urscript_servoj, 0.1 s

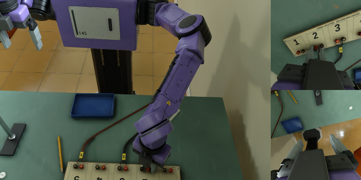R joints 151 44 64 108 -4 -120 98, 390 -165 270, 0 0 -100, 0 -100 0, 94. L joints 110 28 54 60 -33 -94 24, 641 261 37, 0 0 -100, -45 -89 0, 19. Torso joints 607. Base. Camera 962 253 722, -67 -7 -74, -10 99 -1
servoj([2.6315, 0.7681, 1.1238, 1.8786, -0.0702, -2.1001, 1.7048]) # right
rq_move(0) # right
servoj([1.9270, 0.4955, 0.9447, 1.0406, -0.5769, -1.6335, 0.4135]) # left
rq_move(204) # left
set_torso([0.607])
set_base([0.000, 0.000, 0.0000])

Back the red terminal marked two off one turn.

servoj([1.8797, 0.5125, 1.0301, 1.0103, -0.6251, -1.6818, -0.0722]) # left
set_base([0.000, 0.000, 0.0002])
